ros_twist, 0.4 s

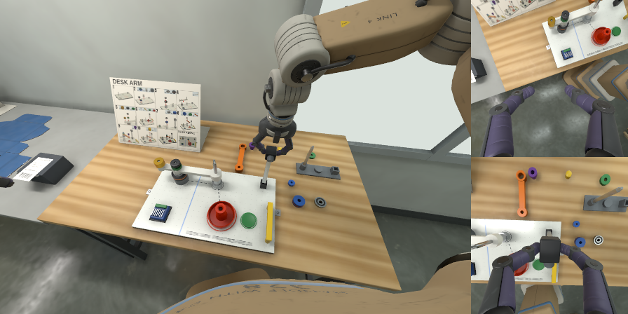R 426 -204 1042, 18 -8 -98, -38 -92 1, 25, tips 0 -20 145, 0 21 146. L 357 358 1189, 23 -19 -95, -64 -77 0, 50, tips 0 34 146, 0 -33 147. Base. Head -13 49. Camera 94 -16 1433, 64 -15 -75, -22 -98 0

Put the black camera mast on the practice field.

right_twist: {linear: {x: 0.000, y: 0.002, z: -0.066}, angular: {x: 0.00, y: 0.00, z: 0.00}}
right_gripper: {position: 0.010}
right_thumb: {thumb_x: 0.000, thumb_y: 0.000, thumb_z: 0.000}
right_index: {index_x: 0.000, index_y: 0.000, index_z: 0.000}
left_twist: {linear: {x: 0.000, y: 0.000, z: 0.000}, angular: {x: 0.00, y: 0.00, z: 0.00}}
left_gripper: {position: 0.050}
left_thumb: {thumb_x: 0.000, thumb_y: 0.000, thumb_z: 0.000}
left_index: {index_x: 0.000, index_y: 0.000, index_z: 0.000}
cmd_vel: {linear: {x: 0.000, y: 0.000}, angular: {z: 0.000}}
head: {pan: 0.00, tilt: 0.00}
